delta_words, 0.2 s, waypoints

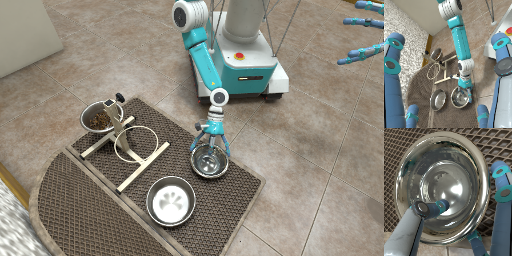R 121 700 397, -8 77 -64, 10 64 76, 31, tips 0 -7 123, 72 0 123, 0 37 124, -72 0 123. L 408 248 476, -89 33 31, 32 -5 95, 126, tips 0 73 123, 73 0 123, 0 -73 123, -73 0 123. Camera 753, 6 81 59, 100 -7 0

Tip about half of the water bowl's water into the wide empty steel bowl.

R right 0 close 5t500509493i498500500m500495500r502500500 L right 0
